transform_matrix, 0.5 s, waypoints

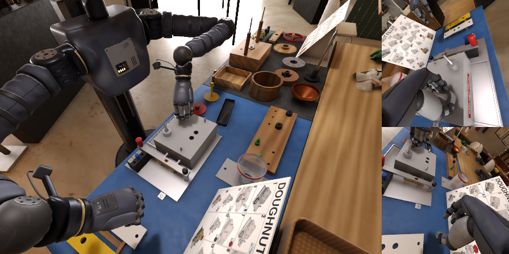R 543 -371 167, 0 0 -100, 34 94 0, 18, tips 15 24 124, 15 70 125, 6 44 74, -10 40 66, -21 38 59. L 384 14 111, 0 0 -100, -55 84 0, 26, tips 15 -27 124, 21 -68 125, 4 -69 125, -13 -62 122, -28 -64 109. Base. Camera 762 -371 625, -43 50 -75, 80 60 -5
right matrix: -0.939 0.343 -0.002 0.543 0.343 0.939 0.003 -0.371 0.003 0.002 -1.000 0.167; gripper: 0.018; thumb: 0.015 0.024 0.124; index: 0.015 0.070 0.125; middle: 0.006 0.044 0.074; ring: -0.010 0.040 0.066; little: -0.021 0.038 0.059
left matrix: -0.836 -0.549 0.000 0.384 -0.549 0.836 0.004 0.014 -0.002 0.003 -1.000 0.111; gripper: 0.026; thumb: 0.015 -0.027 0.124; index: 0.021 -0.068 0.125; middle: 0.004 -0.069 0.125; ring: -0.013 -0.062 0.122; little: -0.028 -0.064 0.109
base: 0.000 0.000 0.000

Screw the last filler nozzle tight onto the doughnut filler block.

right gripper: 0.019; thumb: 0.015 0.023 0.124; ring: -0.010 0.040 0.065; little: -0.021 0.039 0.059
left matrix: -0.971 -0.239 0.002 0.385 -0.239 0.971 0.004 0.014 -0.003 0.003 -1.000 0.104; gripper: 0.011; thumb: 0.016 -0.042 0.120; index: 0.020 -0.057 0.122; middle: 0.005 -0.063 0.123
